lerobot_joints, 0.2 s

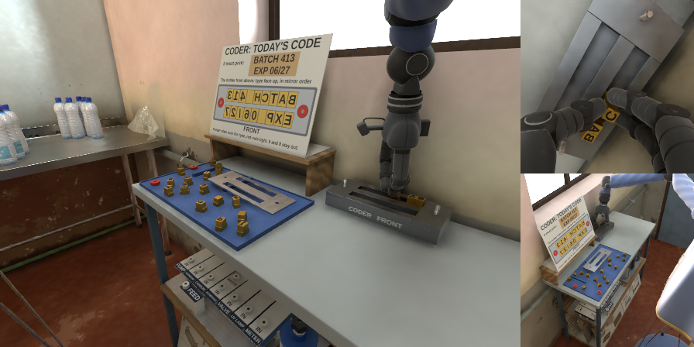R joints 101 45 -111 87 -70 3 98, 891 -371 71, 15 2 -99, 81 57 13, 4, tips 0 -12 174, 15 9 176, -15 19 179. Torso joints 638. Base. Camera 313 -606 320, 58 73 -36, 78 -63 -2
{"j1.pos": 101.3, "j2.pos": 45.1, "j3.pos": -110.8, "j4.pos": 87.2, "j5.pos": -70.4, "j6.pos": 3.3, "j7.pos": 97.6, "grip.pos": 3, "thumb_x.pos": 0.0, "thumb_y.pos": -12.5, "thumb_z.pos": 174.2, "index_x.pos": 15.2, "index_y.pos": 8.8, "index_z.pos": 176.1, "middle_x.pos": -15.2, "middle_y.pos": 19.1, "middle_z.pos": 179.1, "t1.pos": 637.9, "forward.pos": 0.0, "left.pos": 0.0, "turn_left.pos": 0.0}

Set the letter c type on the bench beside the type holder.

{"j1.pos": 100.7, "j2.pos": 43.8, "j3.pos": -111.3, "j4.pos": 84.8, "j5.pos": -71.5, "j6.pos": 4.9, "j7.pos": 97.0, "grip.pos": 0, "thumb_x.pos": 0.0, "thumb_y.pos": -8.5, "thumb_z.pos": 173.2, "index_x.pos": 15.2, "index_y.pos": 8.7, "index_z.pos": 176.1, "middle_x.pos": -15.2, "middle_y.pos": 7.1, "middle_z.pos": 175.1, "t1.pos": 637.1, "forward.pos": -0.1, "left.pos": -0.1, "turn_left.pos": 0.0}
